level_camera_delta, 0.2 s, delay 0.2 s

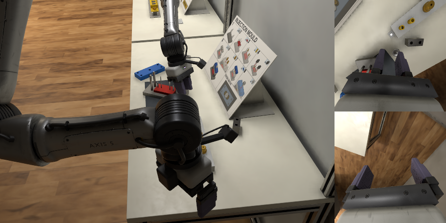R 18 463 349, 9 100 3, 63 -3 -77, 94. L 40 608 927, 23 95 -21, -66 0 -75, 28. Base. Camera 738, -3 61 79, 100 4 0

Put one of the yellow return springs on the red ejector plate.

R500500500500500500500 L531538439502514501500 B500500500
